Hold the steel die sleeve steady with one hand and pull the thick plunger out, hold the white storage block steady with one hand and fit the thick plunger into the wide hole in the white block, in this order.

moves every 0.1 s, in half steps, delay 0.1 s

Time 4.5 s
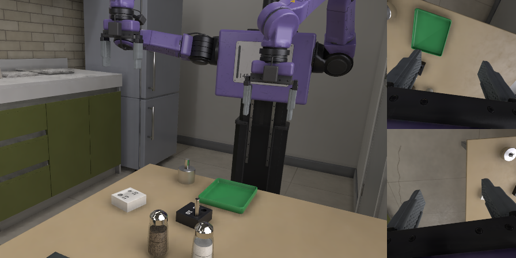C515 R448522493500600500594500467094e438498570 L548543443500600500594500467094e603450494

hold
R500504500 L500504500
R500516500e500516500 L500516500e500516500
R500534500e500534500 L500534500e500534500
R500552500e500552500 L500554500e500550500
R500568500e500562503 L500568500e497560497
R500568500e500562503 L500568500e497562497
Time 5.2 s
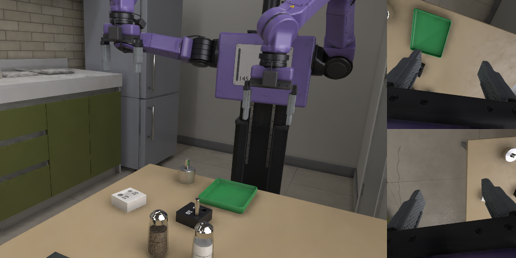C515 R448528493500600500594500467094e437504571 L548549443500600500594500467094e602456494

R500564500e500562503 L500564500e499560499
R500558500e500558500 L500558500e500558500
R501558501e500558500 L500558500e500558500
R500560500e500558500 L500558500e500558500
R500558500e500558500 L500558500e501558501
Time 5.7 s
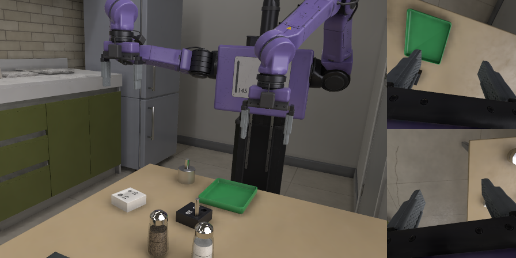C515 R448539493500600500594500467094e437515571 L548560443500600500594500467094e602467494

R500554500e501558499 L500554500e501558501
R501542499e502552496 L500542500e504554504
R503526500 L501526501
hold
hold
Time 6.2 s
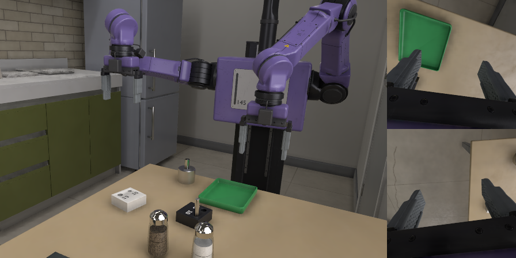C515 R448548493500600500594500467094e438524570 L548569443500600500594500467094e603476494

hold
L500502500
hold
hold
R501502499500498500500 L499502501503494500500
R506504497499494501500 L497502506506484497500
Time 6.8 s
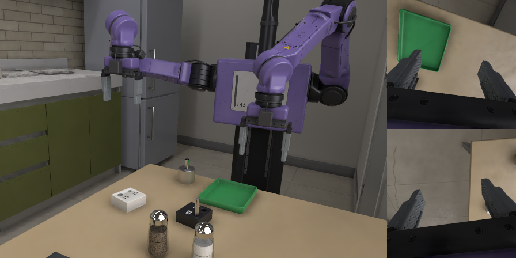C515 R448548493500600500594500467094e438524570 L548569443500600500594500467094e603476494

R513508493497488500500 L493504513511472497500
R520512489496484501460 L485508519516462496500
R526514486496482501460 L481508524518456496500
R532516484496482501460 L478510526520452498500
R534518484496480501484 L477510528521450499500
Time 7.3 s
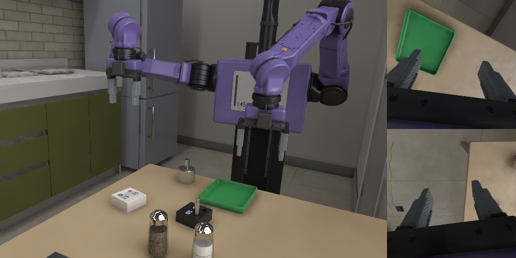C515 R451550492499600498597500475054e438524569 L546570446501600508599500487094e599478493

R534520484494480500500 L475510529520450500500
R534520484494480500500 L472510529521450502500
R534520484494480500500 L472510529520450503500
R534518484494480500500 L472510529521450505500
R536518483494480500500 L472510529520450506500
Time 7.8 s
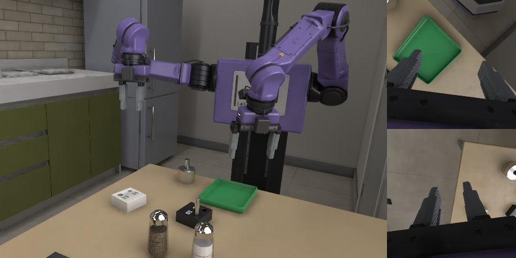C515 R458553488499600495599500488038e437526568 L541572451496598521598500520094e597480492

R534518484494480500500 L471510528521450508500
R534518484494480500500 L471510528520452509500
R534518484494480500500 L470508526518452510500
R534518484494480500500 L470508526518450510500
R536518483494480500500 L470508526517450512500
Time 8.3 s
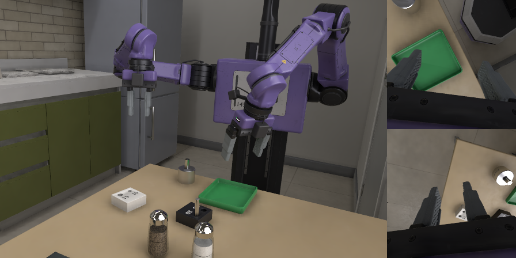C515 R464557485500600492600500501038e438527565 L535574457483594530587500550094e598481491

R536518483494480500500 L468508525517450512500
R537518484494480500500 L470508523517450515500
R534518484494480500500 L468508522515450516500
R534518484494480500500 L468508522514450517500
R534520484496480498500 L470508520511450517500
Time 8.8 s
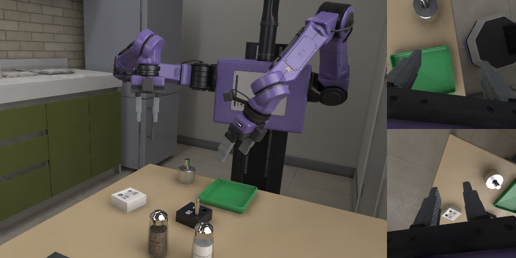C515 R471561482502599488599500515038e438528563 L529576462463588531563500577094e601479491

R534518484496480498500 L470508520511450517500
R534518484496480498500 L470508520509450519500
R536518485496480498500 L470506520509450519500
R537518484494480497500 L471506519508450520500
R537518484494480497500 L473506518507450519500
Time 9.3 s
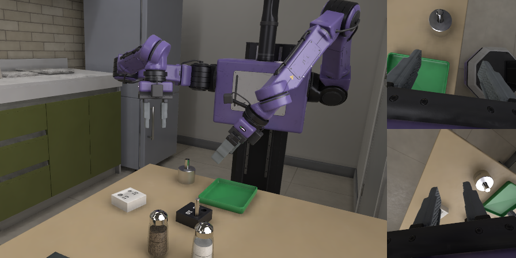C515 R477564479504599486596500527038e438529559 L524577465446581522538500592094e605478491

R536518483494480497500 L471508516505450520500
R536518483496480498500 L471508516504450521500
R534520484496480498500 L471508516502450520500
R534518484494480500500 L473508518501452521500
R536518485494480497500 L476508518500452520500
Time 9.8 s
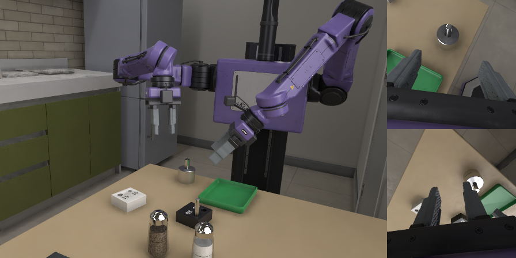C515 R484567476507598484592500539038e439530556 L518578468431572504506500600094e615482482

R537518484494480497500e506516480 L478508515498450518500e589642388
R537520484494480497500 L480506508497448520500e560640410
R537518484494480497500 L479502504495448521500e523620437
R536518485494480497500 L477500505494448522500
R534518484494480497500 L476500509492448521500
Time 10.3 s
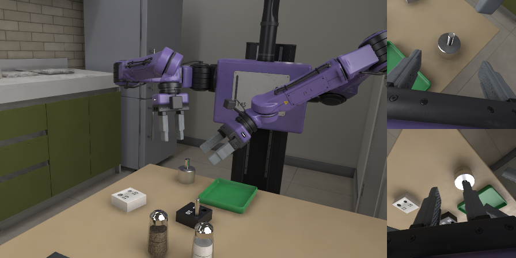C515 R491571472511598481585500552038e440533552 L513580471425562478472501596094e625505466

R536518485497480497500 L476502512492448521500
R533518485497480497500 L478502512491448522500
R531516487497480497500 L481504512490450521500
R526514489497484497500 L487502510490458518500
R520510492496486498500 L490502507490466512500
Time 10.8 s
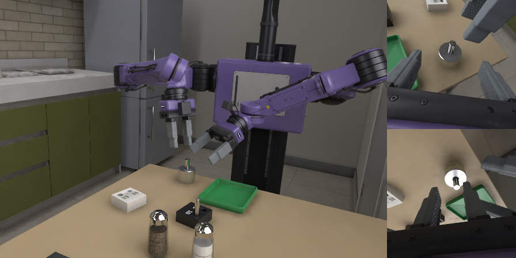C515 R497574470515597481579500562038e441534548 L509581473429552453445500583094e612512465

L494502503494478508500
hold
R503500500499498499500 L500500500499494501500
hold
hold
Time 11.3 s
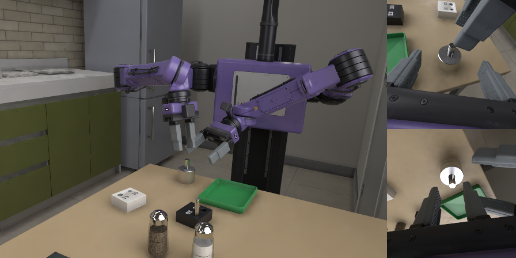C515 R499575469517597480576500565038e442535548 L508581474433547442435500576094e606512466

hold
L496504496
R500500500500500500494 L492512491500500500478
R501504499 L481524483
R503512497 L471536475
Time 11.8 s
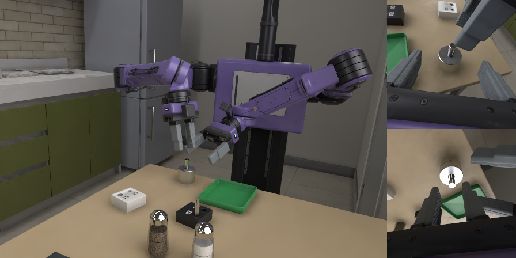C515 R499575469517597480576500565032e442535548 L507582473433547442435500576072e605513466

R504524493 L463546467
R506536492 L460550464
R509546489 L465546467
R512552489 L472534474
R510548490 L482522484
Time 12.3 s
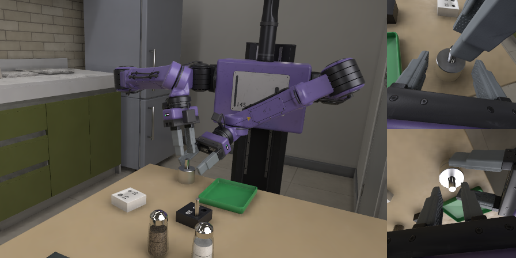C515 R500582467517597480576500565032e442537546 L500591467433547442434500576072e601521466

R509542492 L490512493500500500460
R506528494 L496506496500500500460
R504516496 L499502499500500500460
L500500500500500500490
L500500500500500500490
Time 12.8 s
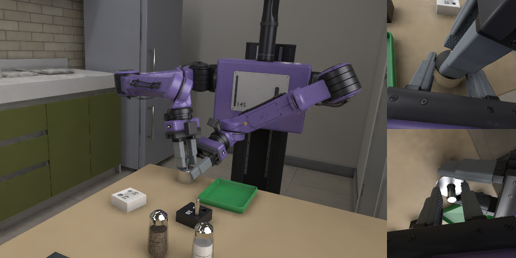C515 R501587466517597480576500565032e443540545 L499592466433547442435500576050e600522466

L500500500500500500490
R500500500500500500468
R500500500
hold
hold
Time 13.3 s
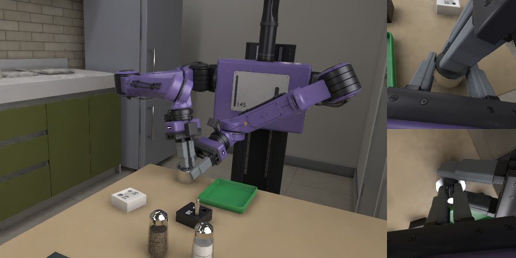C515 R501587466517597480576500565012e443540545 L499592466433547442435500576050e600522466

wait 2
R500494500
R500486500
R500472500
R500458500
R500448500
R500446500
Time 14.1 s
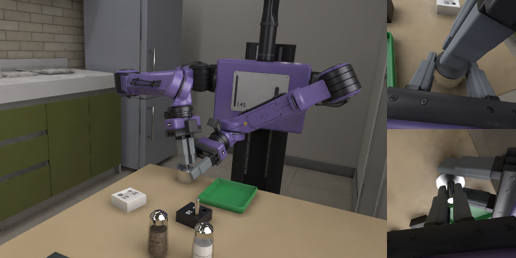C515 R501583466517597480576500565012e443538545 L499592466433547442435500576050e600522466

R500454500
R500464500
R500478500
hold
hold
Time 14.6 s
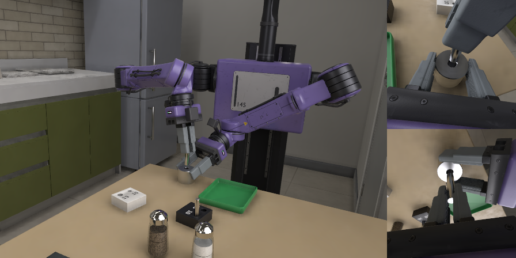C515 R501576466517597480576500565012e443535544 L499592466433547442435500576050e600522466

hold
hold
R493498493500502500500 L500500500500500500540
R481496483500504500500 L503496503500500500540
R461492462500506500500 L510488507500500500524
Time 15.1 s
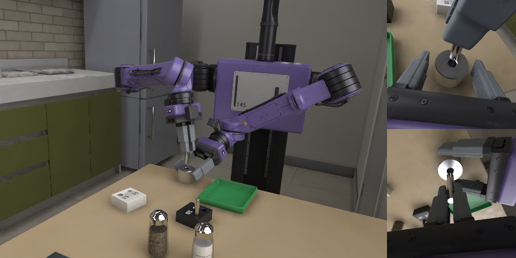C515 R500576465517597480576500565012e443535544 L499592466433547442435500576090e600522466

R439488442500508500500 L514476512
R421488423500510500500 L514466509500498500500
R409490410500512500500 L504462499500496500500
R402496403499512501500 L481468477500494500500
R398502398499512501500 L455478449500490500500
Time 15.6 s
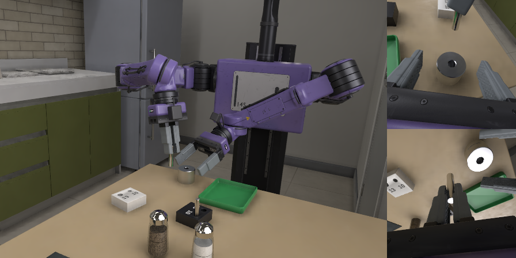C515 R487574452516597480580499560012e445533539 L500587466434547441433500575094e601518466

R395508398499512501500 L431490425500488500500
R395514398499512501500 L416498409500488500500e449528516
R402518406499512501500e543504437 L406502399500488500500
R412522416499512501500e547508439 L405504397500488500500
R432520435499510501500 L409504402500488500500
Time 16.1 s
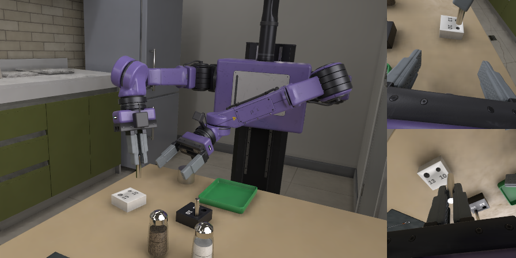C515 R466577432515597479584499554012e452533528 L483586448440547436427501569094e593523469

R450516453499508501500 L417504410500488500500
R471508472 L435502429501490501500
L453500451500492503500
L474498472
hold
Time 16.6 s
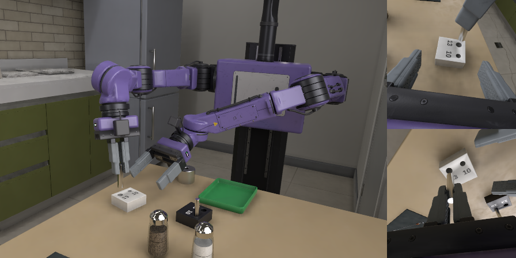C515 R461578428513597478586500551012e457533523 L473587437443547432423500564094e583531474

hold
L499500499
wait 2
L497504497
L493510493500500500488
R500500500 L486522483
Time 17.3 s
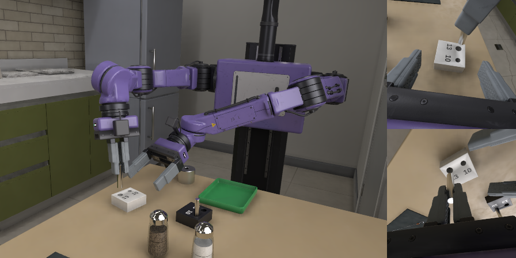C515 R461578428513597478586500551012e457533523 L472587436443547432423500564092e582532475

R501504499 L479532475
R501508499 L475538468
R501512499 L475540468
R500514500 L479532473
R500514500 L485522481
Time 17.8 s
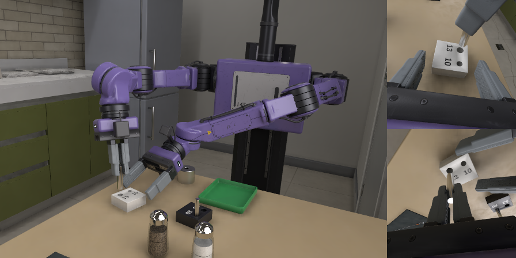C515 R461580427513597478586500551012e457534523 L468593431443547432423500564082e577540479

R500512500 L492512488
R500508500
hold
R503502500
L500500500
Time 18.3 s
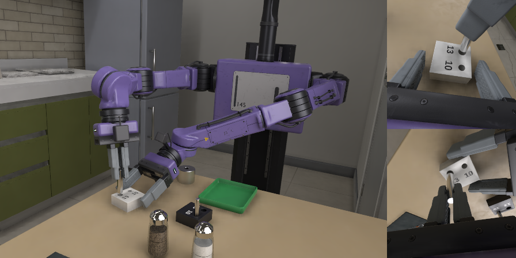C515 R461582427513597478586500551012e457535523 L467595429443547432423500564082e576542481

L500500500500498500460
R500500500 L500500500500498500460
L500500500500500500460
L500500500500500500490
L500500500500500500490
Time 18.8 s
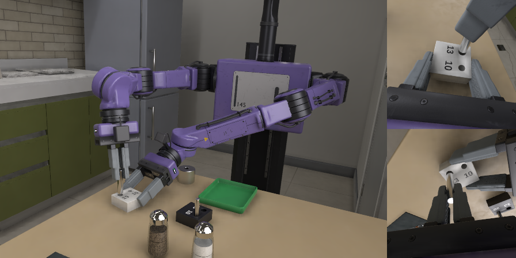C515 R461582427513597478586500551012e457535523 L467595429444547432423500564060e576542481

L500500500500500500490
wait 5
R500500500
R499504501
R499508501
R499514501
R500514500
R500516500
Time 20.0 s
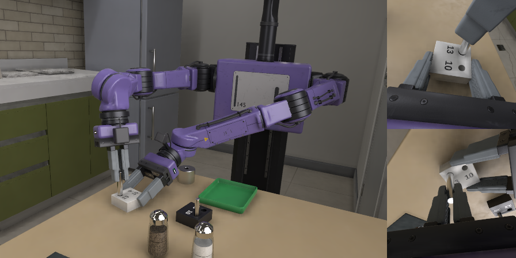C515 R461584427513597478586500551012e457536523 L467595429444547432423500564060e576542481

R500516500
R500516500
R500516500
R500516500
R500516500
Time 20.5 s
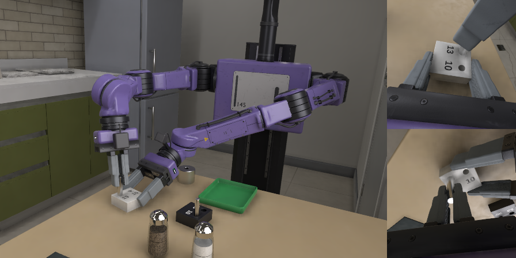C515 R461587427513597478586500551012e457537523 L467595429444547432423500564060e576542481

R500516500
R500514500
R500512500
hold
hold
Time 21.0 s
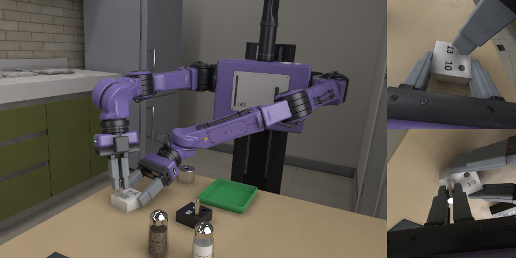C515 R461588427513596477586500551012e457538523 L467595429444547432423500564060e576542481

hold
R500508500500500500510
R500502503500500500509 L501500501500500500524
R497480506 L501498501
R494454511 L503494503
R491424517 L507478507
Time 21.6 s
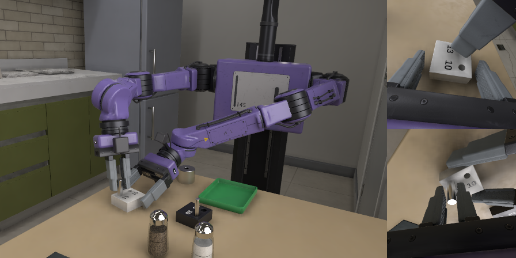C515 R461587428513596477586500551021e456537524 L467595430444547432423500564084e576542481

R488400522 L512460516
R484382526 L522434526
R484378529 L530414535
R487390527 L533402540
R490412521500500500540 L533402540500500500510
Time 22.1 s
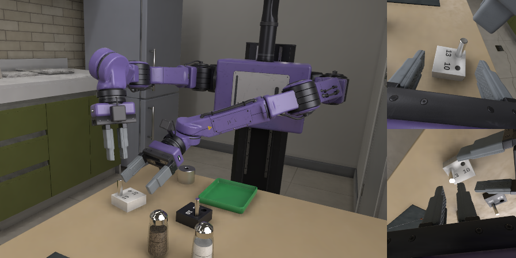C515 R458565433513596477586500551022e453528528 L471582435443547432423500564084e581531475

R494442514503500500540 L526420533
R496466507503500500540 L519442523
R497484503500500500533 L511466514
R499494501500500500500
hold
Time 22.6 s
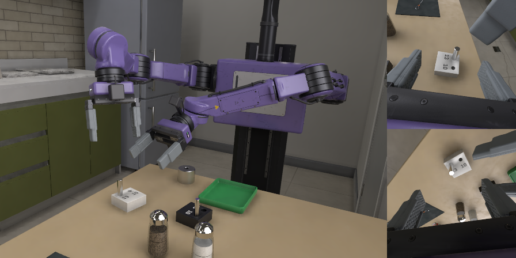C515 R457559434513597478586500551094e453524528 L474573439444547432423500564094e585522473

hold
hold
hold
hold
hold
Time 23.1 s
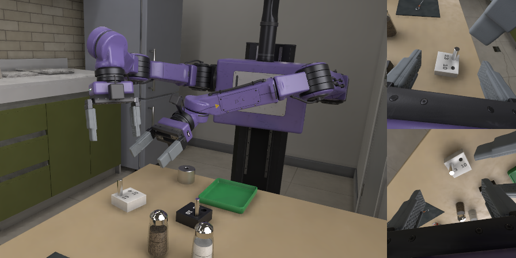C515 R457559434513597478586500551094e453524528 L474572439444547432423500564094e586522473

hold
hold
hold
hold
hold
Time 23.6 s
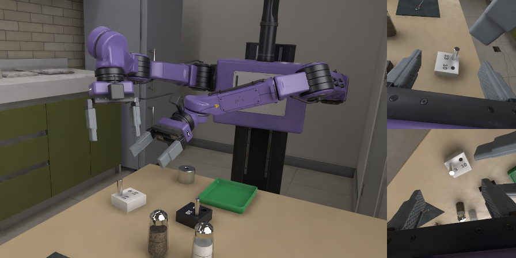C515 R457559434513597478586500551094e453524528 L474572439444547432423500564094e586522473

done
